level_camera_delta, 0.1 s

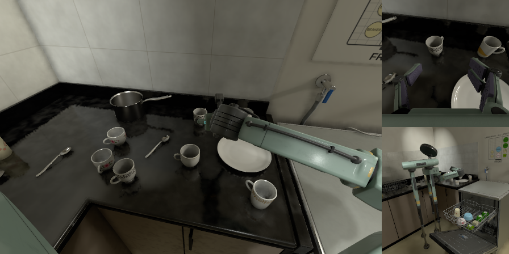R 85 374 500, -1 59 81, 100 0 1, 100. Base. Head 32 39. Camera 1344, 0 63 78, 100 0 0

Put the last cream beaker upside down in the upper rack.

R500502501500500500500 B499500500
